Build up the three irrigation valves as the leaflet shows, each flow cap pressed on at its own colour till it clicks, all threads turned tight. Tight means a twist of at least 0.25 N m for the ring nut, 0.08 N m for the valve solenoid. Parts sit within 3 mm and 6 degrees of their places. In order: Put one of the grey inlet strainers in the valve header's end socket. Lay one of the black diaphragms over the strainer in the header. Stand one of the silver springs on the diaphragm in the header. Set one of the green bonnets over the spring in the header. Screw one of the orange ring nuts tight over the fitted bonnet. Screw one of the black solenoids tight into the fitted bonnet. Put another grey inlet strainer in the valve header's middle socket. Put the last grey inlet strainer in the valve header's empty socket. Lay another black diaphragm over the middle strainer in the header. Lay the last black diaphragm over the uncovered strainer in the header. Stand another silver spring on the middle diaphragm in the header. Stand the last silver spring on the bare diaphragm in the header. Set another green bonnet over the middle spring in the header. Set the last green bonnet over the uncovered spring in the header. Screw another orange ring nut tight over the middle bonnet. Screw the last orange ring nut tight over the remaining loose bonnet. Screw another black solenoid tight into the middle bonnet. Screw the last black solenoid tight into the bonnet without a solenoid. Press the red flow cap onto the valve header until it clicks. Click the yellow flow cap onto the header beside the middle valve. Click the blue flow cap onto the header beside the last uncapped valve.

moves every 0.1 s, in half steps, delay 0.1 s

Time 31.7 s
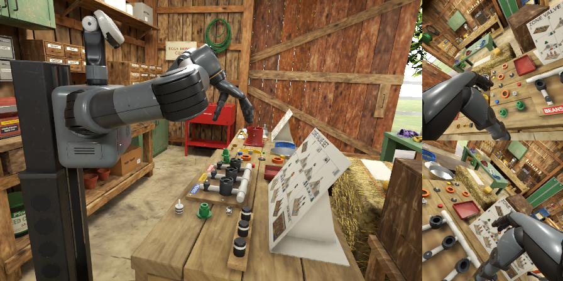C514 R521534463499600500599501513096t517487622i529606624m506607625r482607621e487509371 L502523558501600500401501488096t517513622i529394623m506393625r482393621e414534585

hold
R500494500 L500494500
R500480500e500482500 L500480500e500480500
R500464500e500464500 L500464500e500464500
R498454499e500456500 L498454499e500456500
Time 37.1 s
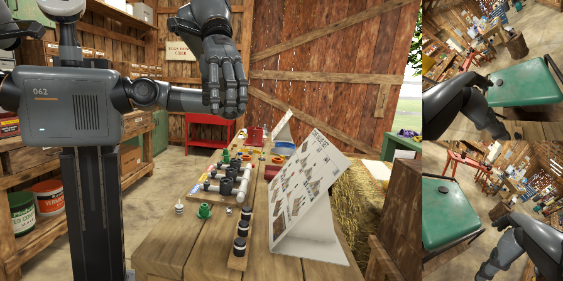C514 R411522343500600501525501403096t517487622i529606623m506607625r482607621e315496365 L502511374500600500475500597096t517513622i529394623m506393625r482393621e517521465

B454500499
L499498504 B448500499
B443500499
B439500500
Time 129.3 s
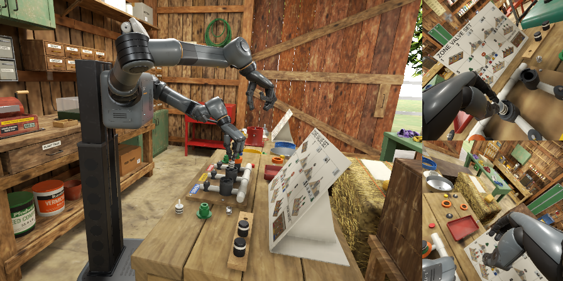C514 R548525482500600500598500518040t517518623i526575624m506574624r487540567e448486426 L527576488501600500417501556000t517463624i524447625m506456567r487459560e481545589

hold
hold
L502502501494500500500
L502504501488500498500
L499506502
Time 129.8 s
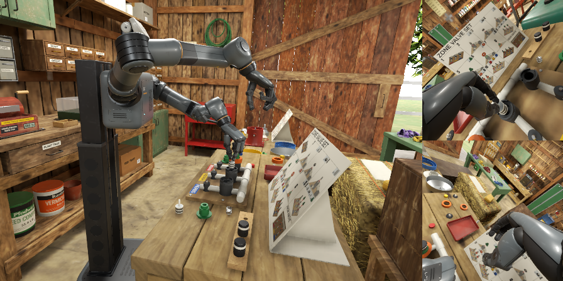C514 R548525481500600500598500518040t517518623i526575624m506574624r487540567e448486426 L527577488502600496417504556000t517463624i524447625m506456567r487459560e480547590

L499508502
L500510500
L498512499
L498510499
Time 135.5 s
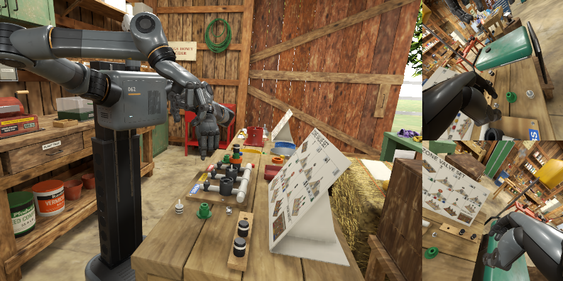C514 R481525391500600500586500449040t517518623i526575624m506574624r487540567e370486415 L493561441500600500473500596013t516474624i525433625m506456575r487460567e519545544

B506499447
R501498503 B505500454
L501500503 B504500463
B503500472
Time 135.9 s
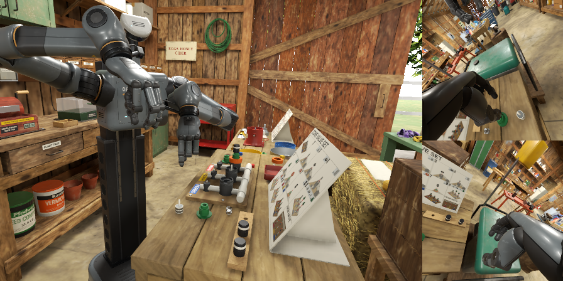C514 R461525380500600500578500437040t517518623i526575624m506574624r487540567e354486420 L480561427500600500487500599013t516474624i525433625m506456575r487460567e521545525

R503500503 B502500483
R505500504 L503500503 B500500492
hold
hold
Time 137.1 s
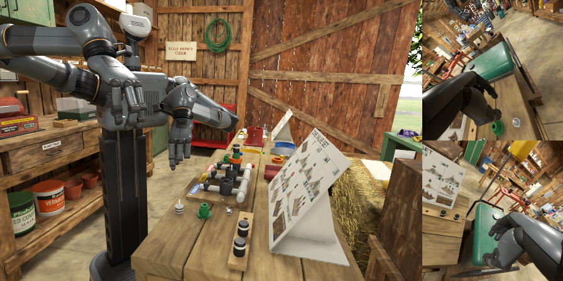C514 R457525378500600500576500435040t517518623i526575624m506574624r487540567e351486421 L478565425500600500490500600013t516474624i525433625m506456575r487460567e521548524

L505580508
L504588508
L502586507
L502570505
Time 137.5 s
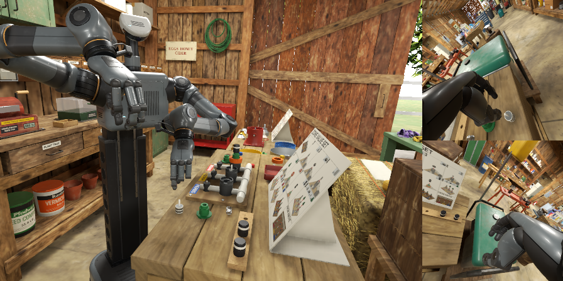C514 R457525378500600500576500435040t517518623i526575624m506574624r487540567e351486421 L479584427500600500490500599013t516474624i525433625m506456575r487460567e519555530

L501550503
L499526502
hold
hold
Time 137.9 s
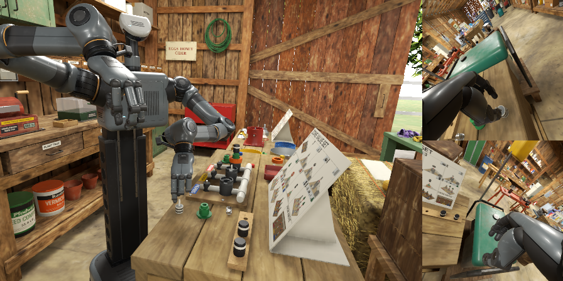C514 R457525378500600500576500435040t517518623i526575624m506574624r487540567e351486421 L479591427500600500490500599013t516474624i525433625m506456575r487460567e518558532

hold
hold
L508502503502502501500t501496500i500504500
L516506504t500494500i499506500
L511512504t500494500i499506500
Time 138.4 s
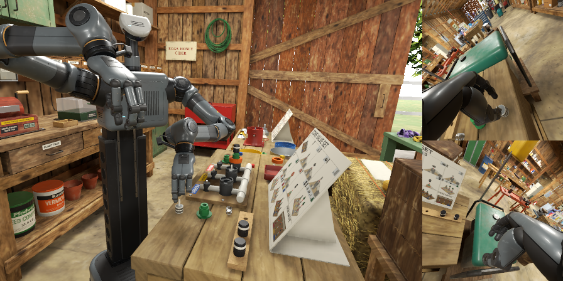C514 R457525378500600500576500435040t517518623i526575624m506574624r487540567e351486421 L480591427500600500491500600008t517471624i525436625m506456575r487460567e518557533

L503518503t500494500i499506500
L500518500t500494500i499506500
L498514499t500494500i499507500
Lt500494500i499507500
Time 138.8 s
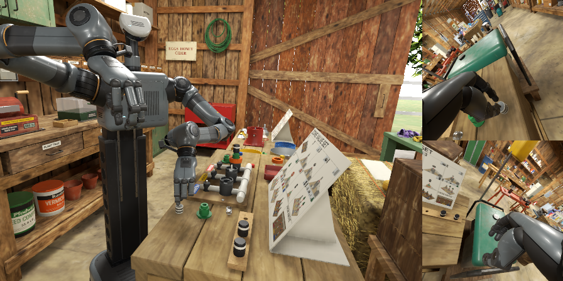C514 R457525378500600500576500435040t517518623i526575624m506574624r487540567e351486421 L481595428500600500491500600000t517464624i524444626m506456575r487460567e518558534

L500502500t500494499i499506499
Lt501496499i500505498
Lt501494498i499507497m500500497r500500497
hold
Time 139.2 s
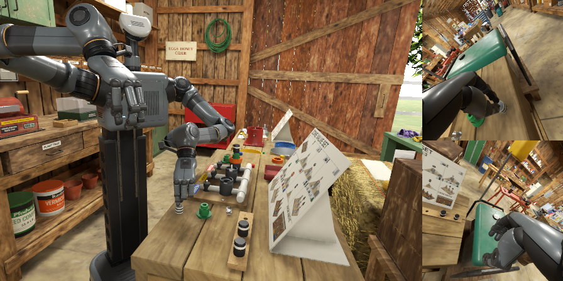C514 R457525378500600500576500435040t517518623i526575624m506574624r487540567e351486421 L481595428500600500491500600000t516463624i524446625m506456573r487460565e518558534

Lm500500497r500500497
Lm500500497r500500497
hold
L500496500m500500497r500500497
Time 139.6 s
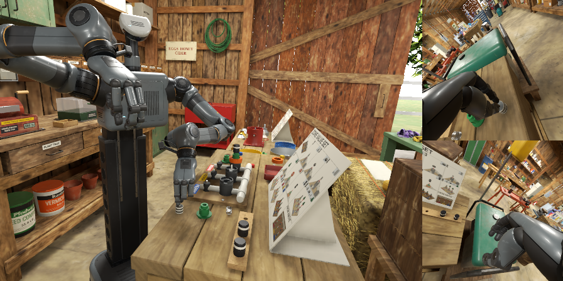C514 R457525378500600500576500435040t517518623i526575624m506574624r487540567e351486421 L481595428500600500491500600000t516463624i524446625m506456570r487460562e518558534

L501480503
L509462505e515480501
L527450518500498500500t502494498m500500498r500499499
L545446535500496500500
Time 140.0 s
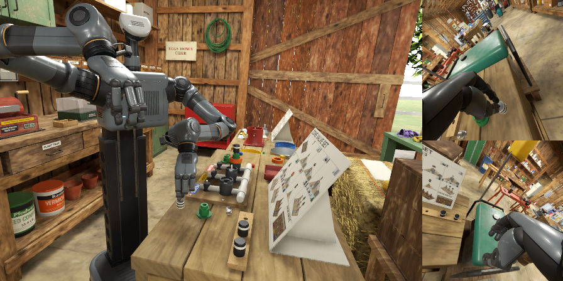C514 R457525378500600500576500435040t517518623i526575624m506574624r487540567e351486421 L483588429500600500490500600000t516463624i524446625m506456568r487459560e521555535

L559454547500496500500
L568462552500496500500
L571466556502494501500
L571468556502494501500
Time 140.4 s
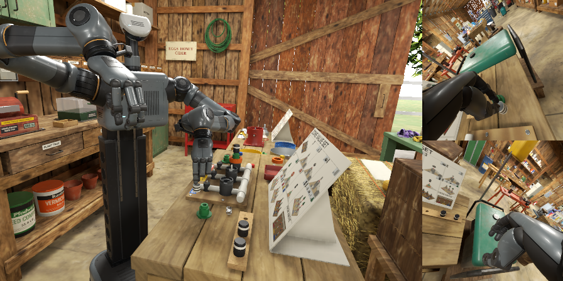C514 R457525378500600500576500435040t517518623i526575624m506574624r487540567e351486421 L498579441500600500486500599000t516462624i524446625m506456567r487459560e527550549

L572468554500496500500
L572468554500496500500
L571476556502494501500
L564488551
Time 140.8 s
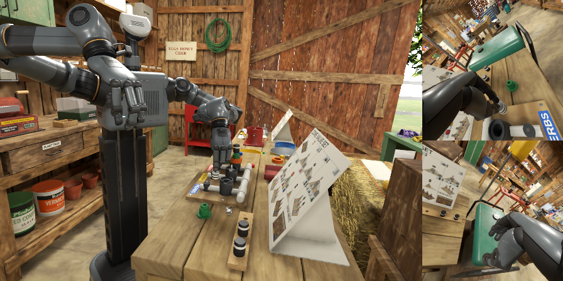C514 R457525378500600500576500435040t517518623i526575624m506574624r487540567e351486421 L513572453500600500483500599000t516462624i524446625m506456567r487459560e530542565

L545508535500498500500
L524526517
L511520506
hold
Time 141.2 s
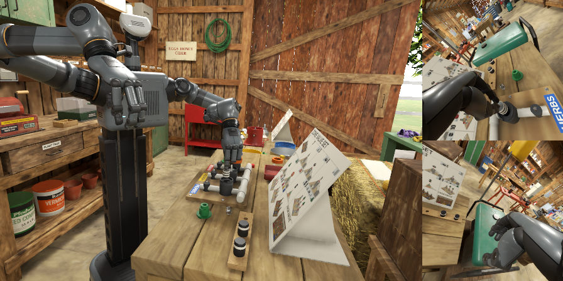C514 R457525378500600500576500435040t517518623i526575624m506574624r487540567e351486421 L520575458500600499482501598000t516462624i524446625m506456567r487459560e529540572

L500500500
hold
hold
L500504500496500501500
L502508501493500502500
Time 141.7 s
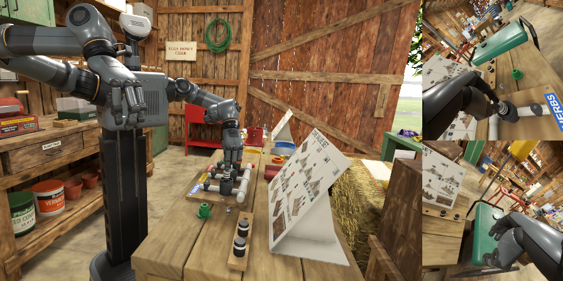C514 R457525378500600500576500435040t517518623i526575624m506574624r487540567e351486421 L520576458500600498482502598000t516462624i524446625m506456567r487459560e529540573

L502510501
L502510501498500499500
L500510500498500499500
L497510501
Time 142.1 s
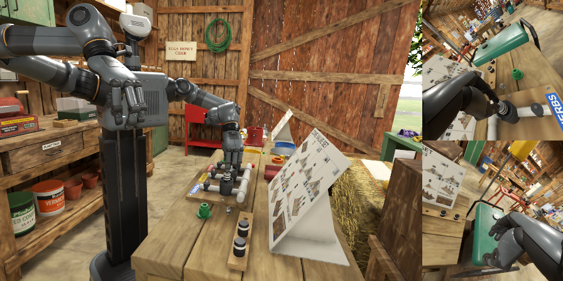C514 R457525378500600500576500435040t517518623i526575624m506574624r487540567e351486421 L520578458499600496482504598000t516462624i524446625m506456567r487459560e528541574

L499510502
L500510500
L500512500
L500512500
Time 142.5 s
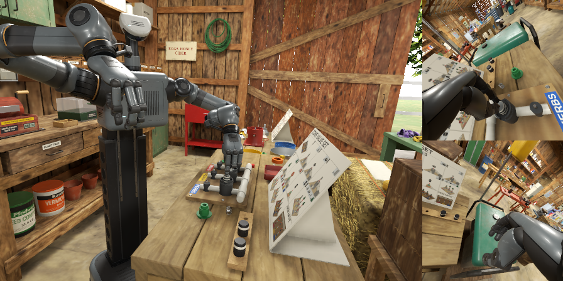C514 R457525378500600500576500435040t517518623i526575624m506574624r487540567e351486421 L520581458499600496482504598000t516462624i524446625m506456567r487459560e527542574

L500510500
L500510500
L499510502
L499510502
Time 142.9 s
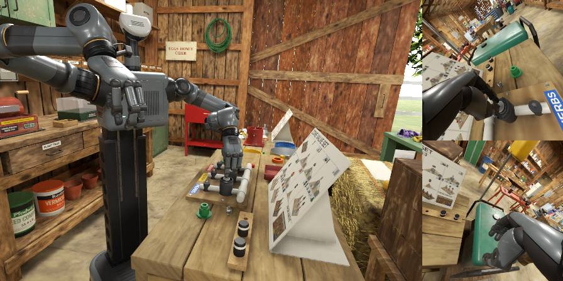C514 R457525378500600500576500435040t517518623i526575624m506574624r487540567e351486421 L520583458500600496482504598000t516462624i524446625m506456567r487459560e527543575

L500510500
L500510500
L500510500
L500510500
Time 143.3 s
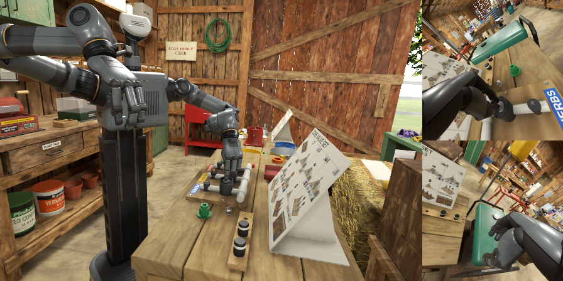C514 R457525378500600500576500435040t517518623i526575624m506574624r487540567e351486421 L521585458499600496482504598000t516462624i524446625m506456567r487459560e526544575

hold
Lt503494499
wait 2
L499504502t501497499i500503499
Lt499500500i500501500
Lt500501500i500499500
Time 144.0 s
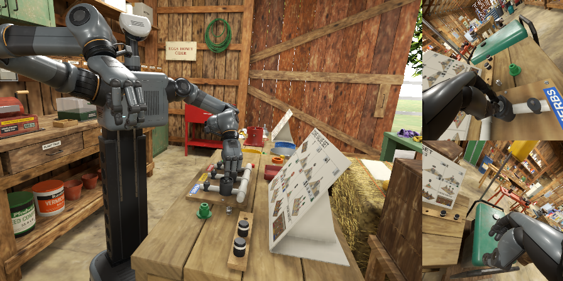C514 R457525378500600500576500435040t517518623i526575624m506574624r487540567e351486421 L521586458500600495482504598000t516463624i524445626m506456567r487459560e526545575

Lt500502500i500499500
L500500500t500503500i500498500
L500494500t500503500i500497500
L500474500t501508499i501491499m500500503r500501503e509482499
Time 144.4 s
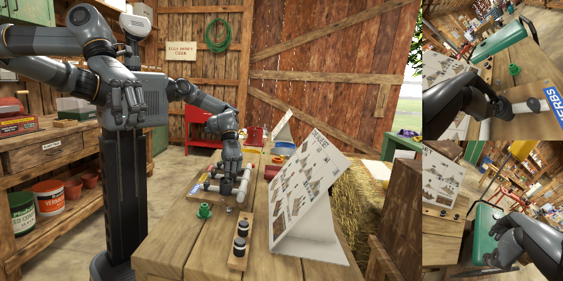C514 R457525378500600500576500435040t517518623i526575624m506574624r487540567e351486421 L521586459499600496482504598000t516466624i524443626m506456567r487459560e526545575

L504456506500496500500t501512499i501487499m500500505r500501505
L528464534500490500500t501510500m500500506r500501505
L550482563502484501500t500506500m500500505r500500504
L562500580502480501500
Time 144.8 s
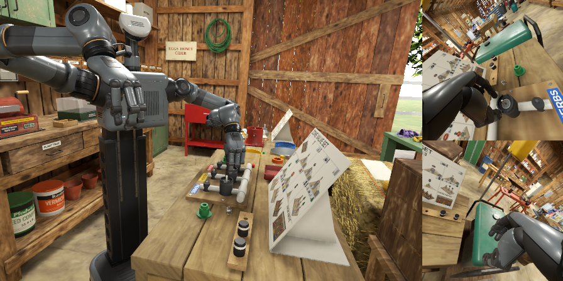C514 R457525378500600500576500435040t517518623i526575624m506574624r487540567e351486421 L526579466500600496475504597016t517476624i526431625m506456573r487460565e527536582

L565510585502480501500m500500502r500500502
L567514586502480501500
L567514584502480501500
L565514583502480501500
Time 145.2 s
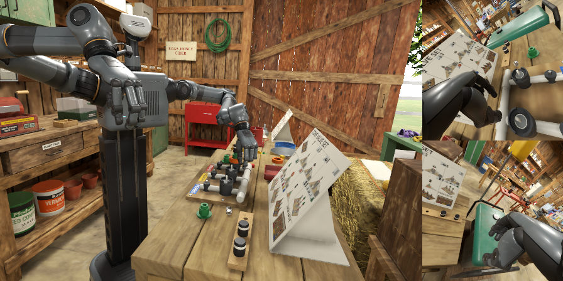C514 R457525379500600500576500435040t517518623i526575624m506574624r487540567e351486421 L541581485499600497460503592017t517477623i526431625m506456575r487460567e521521598

L565514583502480501500e467440543
L565516583503480499500e465472543
Re500502500 L565516585503478499500e463504542
L565516585502478501500
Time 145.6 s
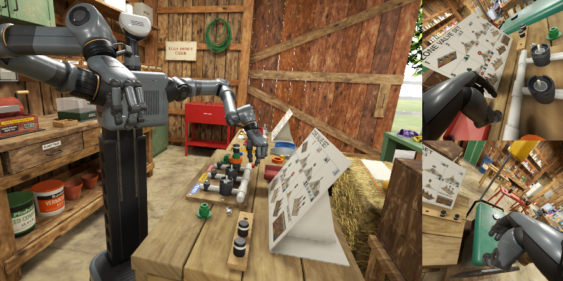C514 R457525378500600500576500435040t517518623i526575624m506574624r487540567e351486421 L555584503500600497446502584017t517477623i526431625m506456575r487460567e513514608

L567516586504480501500
L567514584504480499500
L567516584503480499500
L565516585503480499500
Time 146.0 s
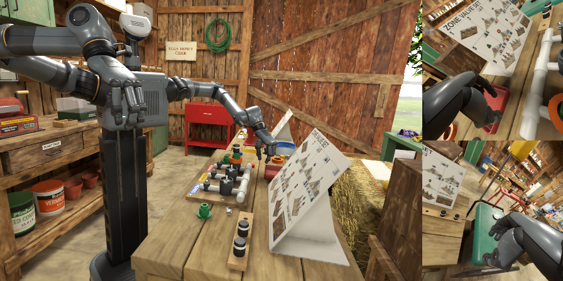C514 R457525378500600500576500435040t517518623i526575624m506574624r487540567e351486421 L570588522500600498434501575017t517477623i526431625m506456575r487460567e506518615

L565516585503478499500
L564522583502478501500e491502507
L559528572502482501500
L539538550503490499500
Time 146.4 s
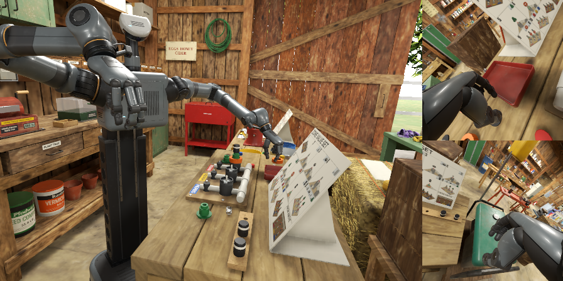C514 R457525379500600500576500435040t517518623i526575624m506574624r487540567e351486421 L584593540499600499423500564017t517477623i526431625m506456575r487460567e504520616

L520540526503496499500
L507526511
hold
hold
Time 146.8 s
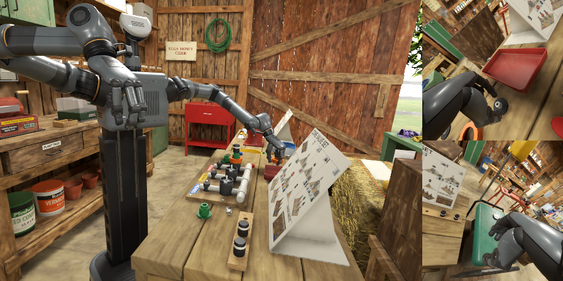C514 R457525378500600500576500435040t517518623i526575624m506574624r487540567e351486421 L587599544499600500422499562017t517477623i526431625m506456575r487460567e504521616

hold
L503506499t500497500i500502500
L505512498499500497500t500495500i500504500
L503512497
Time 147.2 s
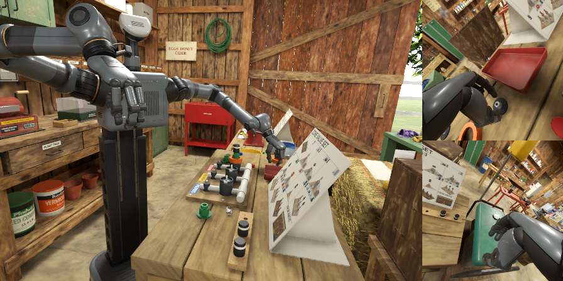C514 R457525378500600500576500435040t517518623i526575624m506574624r487540567e351486421 L587600544500600500422500562014t517475623i525432625m506456575r487460567e505522615

L500512500t500496500i500504500
Lt500497500i500504500
Lt500497500i500504500
Lt500496500i500504500
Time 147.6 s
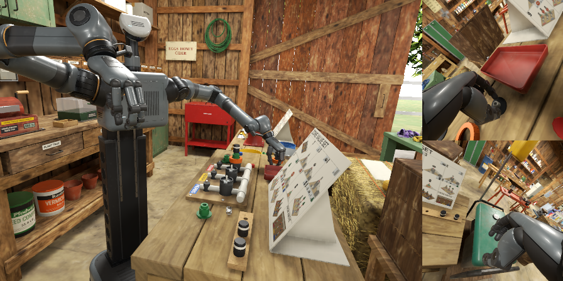C514 R457525378500600500576500435040t517518623i526575624m506574624r487540567e351486421 L587601544501600500422501562007t517470623i525437625m506456575r487460567e505523615

Lt500496500i500504500
Lt500496500i500504500
Lt500496500i500504500
Lt500500499i500501500
Lt501496499i500504499m500500499r500500499
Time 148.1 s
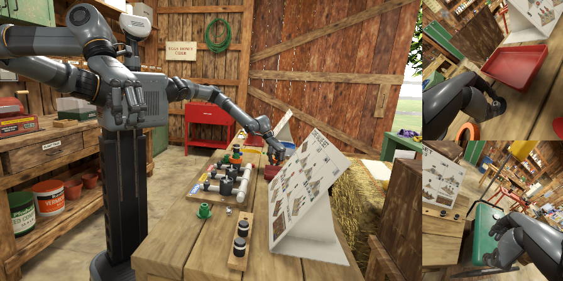C514 R457525378500600500576500435040t517518623i526575624m506574624r487540567e351486421 L587601543501600500422501562001t517467624i525441625m506456575r487460567e505523615

Lt501493498i499508497m500500497r500500497
Lt501490497i499510496
L500496500m500500497r500500497
L499480497t501490497i499509497m500500497r500500497
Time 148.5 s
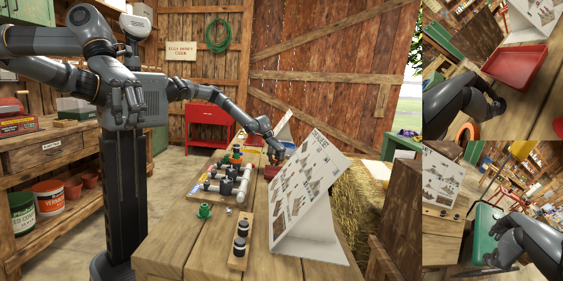C514 R457525378500600500576500435040t517518623i526575624m506574624r487540567e351486421 L587601544501600500422501562000t516466623i524442624m506456572r487460564e504523615

L494460494t502490498m500500497r500500497
L478446479500510500500m500500497r500500497
L461442462499520502500m500500497r500500497
L446450449501526503500
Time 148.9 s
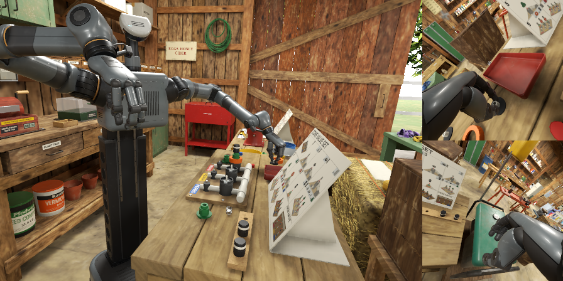C514 R457525379500600500576500435040t517518623i526575624m506574624r487540567e351486421 L584592540501600499425501566000t516465623i524442625m506456568r487460560e503519617

L438464441502532501500t503491497i499510496m500500497r500499497
L435474438500534500500e508482496
L435482438499534502500
L433484437499534502500m500499498r500499499
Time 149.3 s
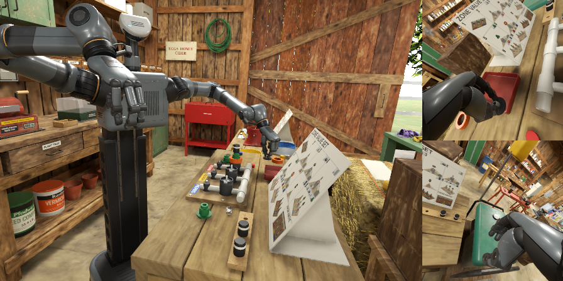C514 R457525378500600500576500435040t517518623i526575624m506574624r487540567e351486421 L570584527501600500443500582000t516465623i524442624m506456565r487459557e504516617

L433484437499534502500
L433484437499534502500
L433484437499534502500e526474475
L433484437499534502500
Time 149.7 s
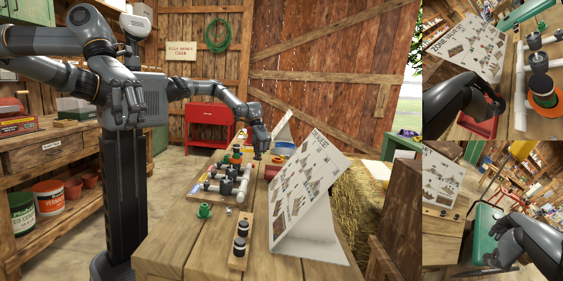C514 R457525378500600500576500435040t517518623i526575624m506574624r487540567e351486421 L555581513500600500467500594000t516465623i524442624m506455564r487458557e508512613

L435484438499534502500
L435484438499534502500
L435484438500534500500
L435486438498532499500
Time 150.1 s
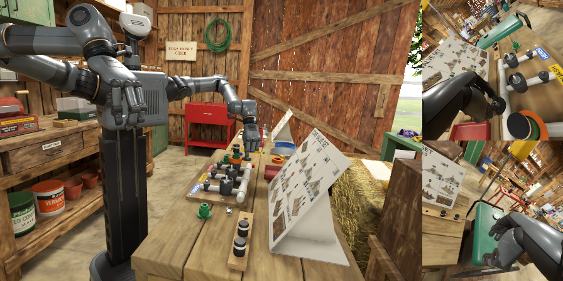C514 R457525378500600500576500435040t517518623i526575624m506574624r487540567e351485421 L541577499500600501493499600000t516465623i524442624m506455564r487458557e516502603

L438488441497530501500e520406420
L454500456499522502500e510412419
L470514472499514502500e506440432
L486512486e503470463
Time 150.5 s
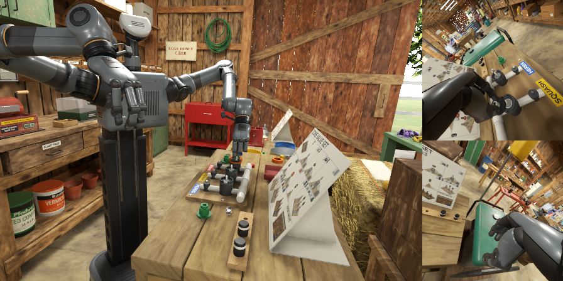C514 R457525378500600500576500434040t517518623i526575624m506574624r487540567e351486421 L529577488500600501513499599000t516465623i524442624m506455564r487458557e519484586

hold
hold
hold
L498500499
